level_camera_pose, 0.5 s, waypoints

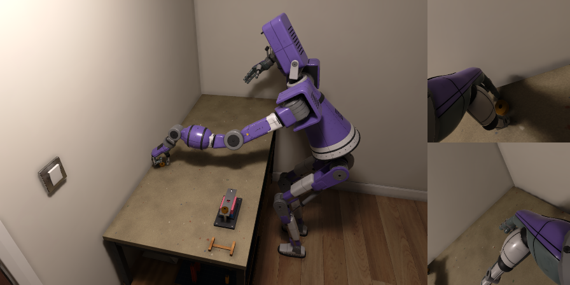R 198 708 1761, -55 51 -67, -52 42 75, 96, tips 15 -12 123, 21 106 124, 4 106 125, -13 107 122. L -327 958 1247, 0 100 0, 100 0 8, 27, tips 15 -18 124, 15 -76 126, 6 -43 74, -10 -40 66. Base. Camera 975, -3 56 83, 100 5 0
R549677690445551433448542575096t500500500i500500500m500500500r500500500 L418739562500600500600500508027t500500500i500500500m500500500r500500500 B500500500

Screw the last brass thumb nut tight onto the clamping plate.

L419740562500600500600500508019t500495500i500506500m499500500r500500501
